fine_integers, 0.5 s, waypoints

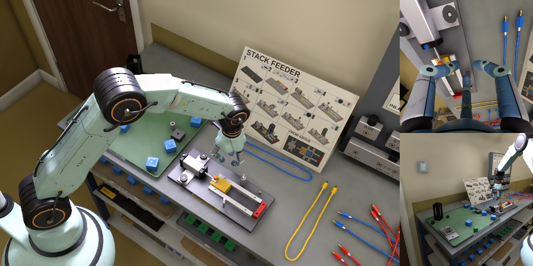R 470 -279 999, 1 0 -100, 70 -71 1, 27, tips 0 -22 146, 19 11 147, -18 11 146. Base. Camera -181 -621 2104, 49 35 -80, 57 -82 -1
46986,-27887,99915,29017,11937,198,2747,0,-2181,14622,1873,1110,14655,-1848,1122,14626,0,0,0

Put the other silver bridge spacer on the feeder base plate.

50058,-10992,99894,23994,20239,134,2758,0,-2152,14622,1841,1084,14650,-1856,1139,14622,6,-5,-1
